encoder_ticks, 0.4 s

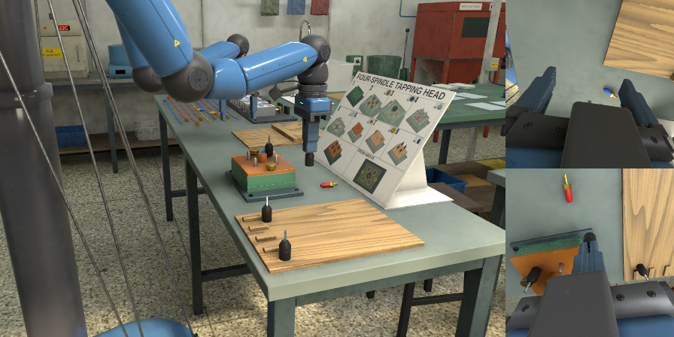R joints -27 24 79 0 -103 17, 522 12 126, 0 0 -100, 17 -98 0, 3. L joints 35 5 103 0 -108 66, 392 434 114, 0 -1 -100, 98 20 0, 94. Torso joints 770. Base. Camera 251 -948 415, 13 94 -33, 99 -14 0
1737,2316,2947,2045,882,2244,3,2448,2105,3219,2051,819,2804,94,770,0,0,2048

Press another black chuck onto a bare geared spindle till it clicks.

1635,2280,3054,2048,807,2347,0,2447,2105,3219,2051,819,2804,94,770,0,0,2048
